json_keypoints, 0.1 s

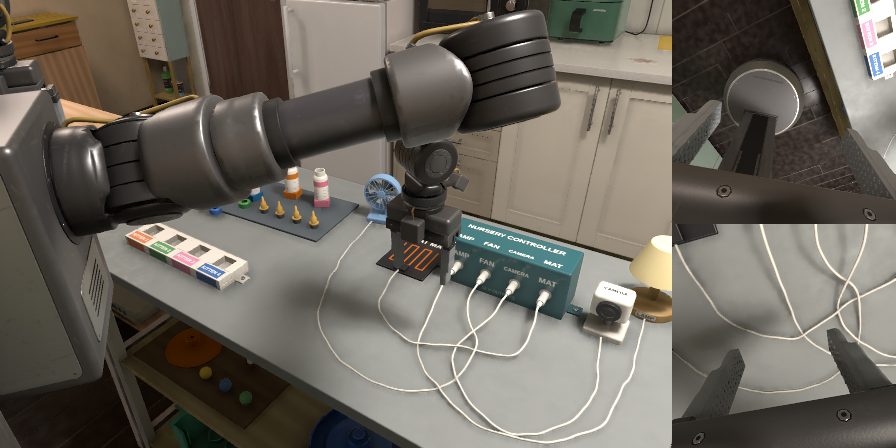R 168 -639 132, 0 -1 -100, -79 -61 0, 77. L 383 -54 366, 0 0 -100, 0 -100 0, 110. Base. Camera -495 -328 665, 83 -21 -52, -27 -96 -5
{"right": {"points": [167.6, -637.4, 252.5, 206.6, -608.9, 132.4, 129.9, -668.1, 132.6]}, "left": {"points": [382.8, -54.0, 485.6, 382.7, -118.8, 365.5, 382.6, 11.2, 365.7]}, "base": [0.0, 0.0, 0.000]}

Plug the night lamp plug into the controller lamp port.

{"right": {"points": [164.1, -633.9, 253.9, 202.8, -604.6, 134.0, 126.1, -663.7, 133.9]}, "left": {"points": [383.1, -54.6, 485.5, 383.1, -119.6, 365.5, 383.1, 10.4, 365.6]}}
